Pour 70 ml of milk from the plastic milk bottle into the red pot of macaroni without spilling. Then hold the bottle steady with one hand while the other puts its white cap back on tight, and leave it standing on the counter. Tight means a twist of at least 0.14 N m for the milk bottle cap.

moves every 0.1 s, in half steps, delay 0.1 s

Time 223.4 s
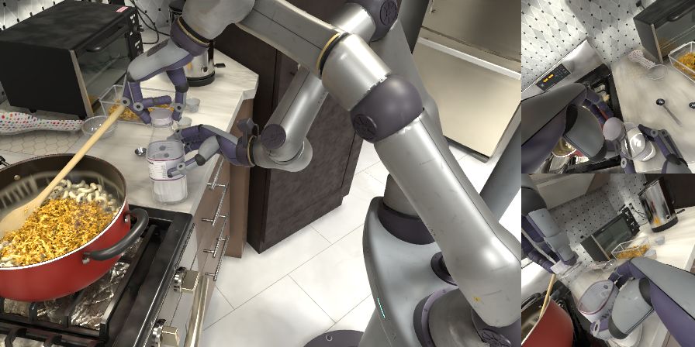C539 R458620404412535468465500594062t517509637i526588638m506587638r485584634 L457591403500600500600500506036t516477637i525422638m505425638r489469587

Ri501492499m499494498r499498500 Li500505499m500505498
Rt500514499i501493499r499498500 Lt501489498i500506499m500506498r500501495
Rt500513499i501493499m499495499r499498500 Lt501487498i499507499m500507498r500501495
Ri501493499m499495499r499498500 Lr500501495
Rt500511500i501494500m499495499r499498499 Lt501486497i499509498m500507498r500501495
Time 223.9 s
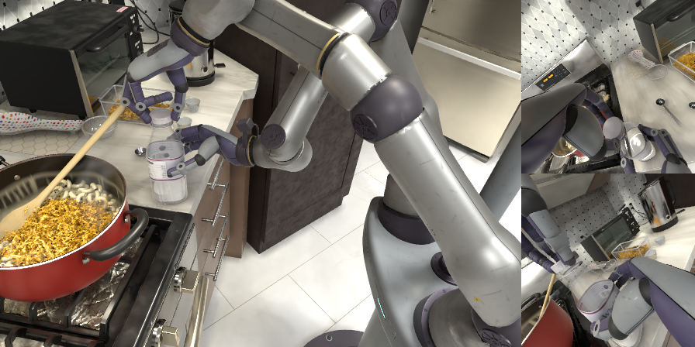C539 R458620404412535467465500594062t517509637i526588638m506587637r485584634 L457591403500600500600500506034t516475637i525423638m506427637r489472579

Ri501494500m499496499r499498499 Lr500501495
Rt500510500i501495500m499496499r499499500 Lr500501495
Rt500511500i501494500r499500500 Lr500500495
Rt500514499i501493499m499495499r499499500
Rt500515499i500492499m499495499r499498500 L500504500
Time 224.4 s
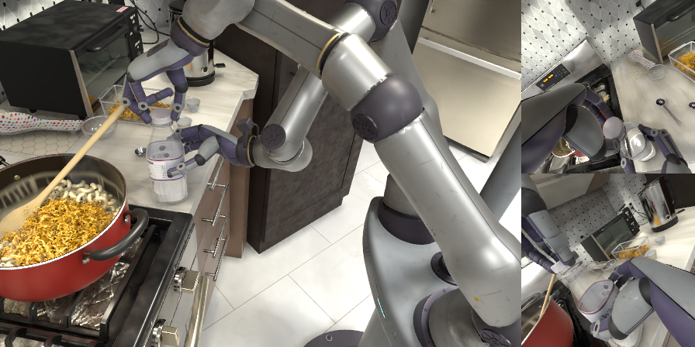C539 R458620404412535467465500594063t517508637i526588638m505587637r485584634 L457591403500600500600500506033t516475637i525423638m506427637r489472571

Ri500492499m499494499r499498500 L500508500
Rt500514499i501492499m499495499r499498500 L500512500
Rt500513499i501493499m499495499r499498500 L500512500t502484497i499509498m500508498
Rt500512499i501494499m499495499r499499500 L500512502t502481496i499510498m500509497
R500500500t501511500i501494500m499496499r499499500 L500512502t502479495i499511497m500509497
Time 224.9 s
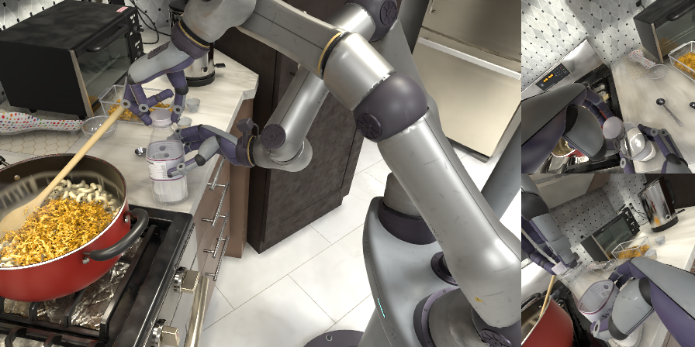C539 R458620404412535467465500594062t517509637i526588638m506587637r485584634 L457592403499600500600501506033t516475637i525424638m505428637r489472571

Rt501510500i501495500m499496499r499499500
Rt501509500i501495500m499496499r499499500 L500514502
Rt500510500i501494500r499499500
Rt500512500i501493500r499498500
Rt500513499i500493499m499495499r499498499
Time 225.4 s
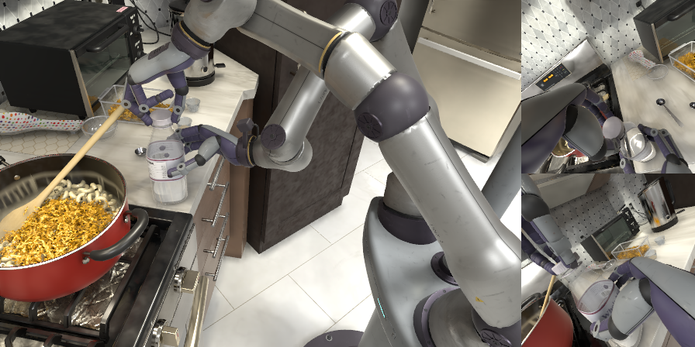C539 R458620404412535468465500594063t517508637i526588638m506587637r485584634 L457592403499600500600501506032t516475637i525424637m506428637r489472571

Rt501514499i500492499m499495499r499498499
Ri500492499m499495499r499498500
Ri500493499m499495499r499499500
Rt500512500i501493499m499495499r499499500
Rt500511500i501494500m499495499r499499500
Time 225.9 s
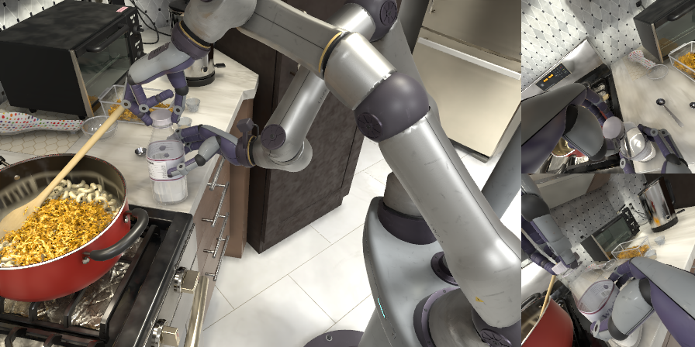C539 R458620404412535468465500594062t517509637i526588638m506587637r485584634 L457592403499600500600501506032t516475637i525424637m506428637r489472571

Rt500510500i501494500m499496499r499499500
Ri501494500r499499500
Rt501512500i501493499m499495499r499499500
Ri501493499m499495499r499498500
Rt501514499i500492499m499495499r499498500
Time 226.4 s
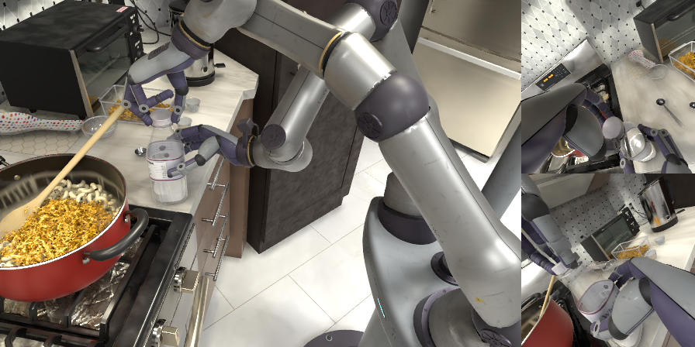C539 R458620404412535468465500594063t517508637i526588638m505587637r485585634 L457592403499600500600501506032t516475637i525424637m506428637r489472571

Ri500492499m499495499r499498500
Rt501515499i500492499m499494499r499498500
Ri500492499m499494499r499498500
Rt500513500i501493500m499495499r499498500
Rt500511500i501494500m499495499r499498500
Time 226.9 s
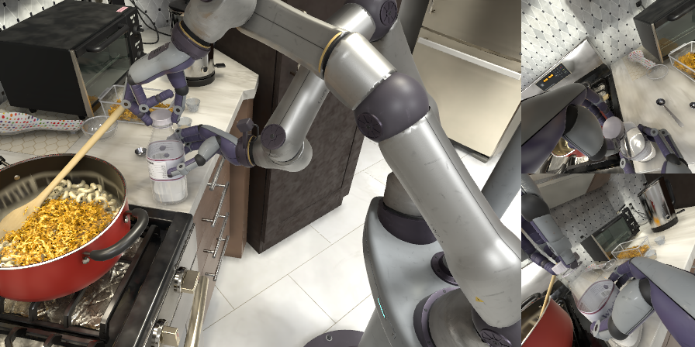C539 R458620404412535468465500594062t517509637i526588638m506587637r485584634 L457592403499600500600501506032t516475637i525424637m506428637r489472571

Ri501494500m499496499r499498499
Ri501494499m499496499r499498499
Ri501493499m499495499r499498500
Rt501513499i501493499m499495499r499499500
Rt501514499i501492499m499495499r499499500
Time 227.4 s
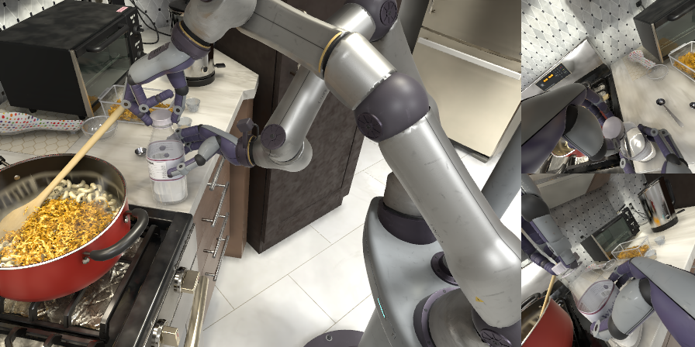C539 R458620404412535468465500594062t517509637i526588638m506587637r485584634 L457592403499600500600501506032t516475637i525424637m505428637r489472571

Ri501492499m499495499r499498500
Ri501493500m499495499r499498500
Rt500512500i501493500m499495499r499499500
Rt500511500i501494500m499495499r499499500
Ri501494499m499496499r499499500
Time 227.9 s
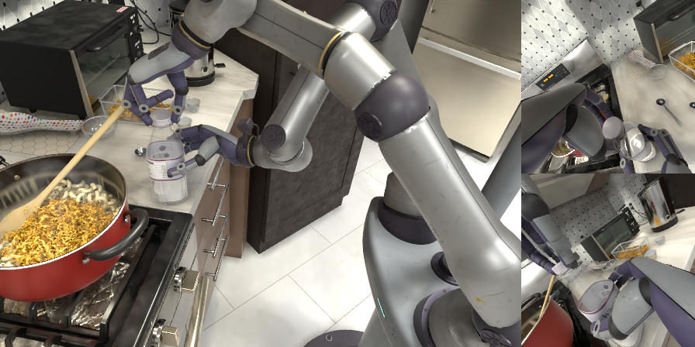C539 R458620404412535468465500594062t517509637i526588638m505587637r485584634 L457592403499600500600501506032t516475637i525424637m505428637r489472571

Ri501494499m499496499r499499500
Rt501513499i501493499m499495499r499498500
Ri501493499m499495499r499498500
Rt501514499i501492499m499494499r499498499
Ri501492500m499494499r499498499
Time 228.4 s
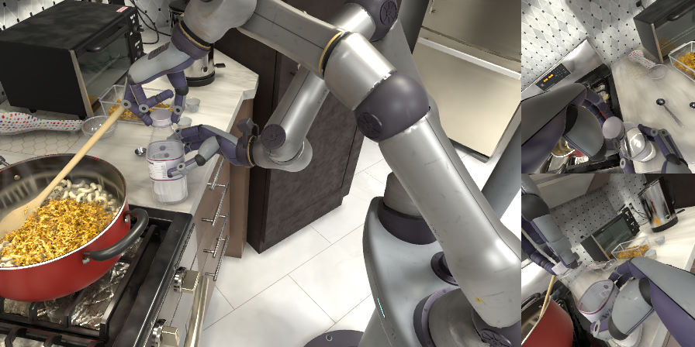C539 R458620404412535468465500594062t517509637i526588638m505587637r485584634 L457592403499600500600501506032t516475637i525424637m506428637r489472571

Rt501513500i501493500m499495499r499498500
Rt501511500i501494500m499495499r499499500
Ri501494499m499496499r499499500
Ri501494500r499499500
Ri501494500r499499500
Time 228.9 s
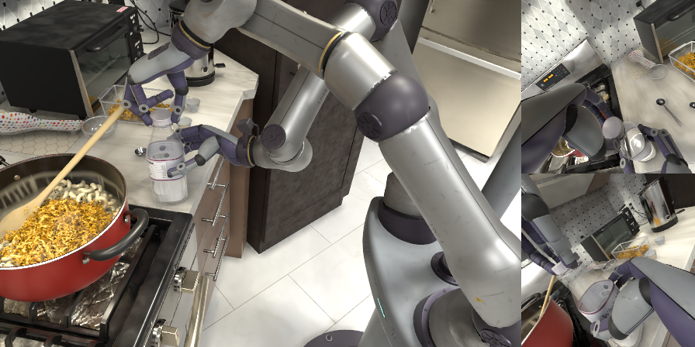C539 R458620404412535468465500594062t517509637i526588638m506587637r485584634 L457592403499600500600501506032t516475637i525424637m506428637r489472571

Rt500512499i501493499m499495499r499499500
Rt500513499i501493499m499495499r499498500
Ri501493499m499495499r499498500
Rt501512500i501493500m499495499r499498500
Rt501511500i501494500m499495499r499499500
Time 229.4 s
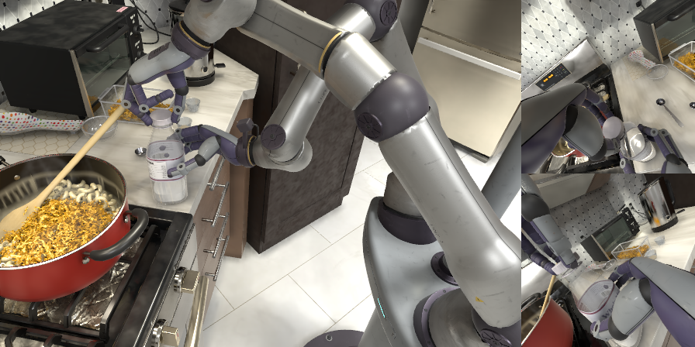C539 R458620404412535468465500594062t517509637i526588638m506587637r485584634 L457592403499600500600501506032t516475637i525424637m505428637r489472571

Ri501494500m499495499r499499500
Ri501494499m499495499r499499500
Rt501512500i501493499m499495499r499498500
Ri501493499m499495499r499498500 L500510502500510498500
Rt500513499i501493499m499495499r499498500 L500510502500526498500
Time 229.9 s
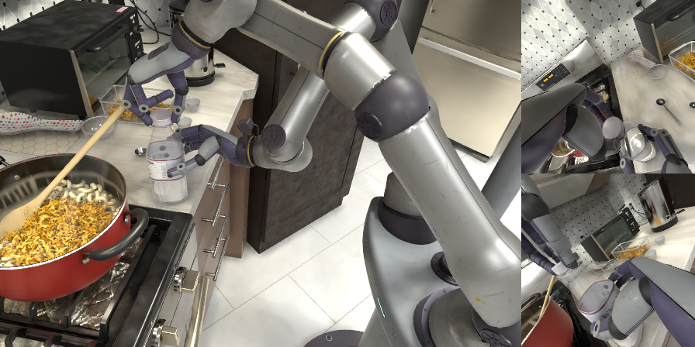C539 R458620404412535468466500594063t517508637i526588638m506587637r485584634 L457592403499600500600501504032t516475637i525424637m505428637r489472571

Rt500514499i501492499m499495499r499498499 L500508502500536498500
Rt500515499i501492499m499494499r499498499 L500508502500538498500m500507498
Rt500514500i501492500m499494499r499498500 L500508502500538500500
R500500500500500500500t500513500i501492500m499495499r499499500 L500500500500498500500t496479494m500506498
Ri501492499m499495499r499499500
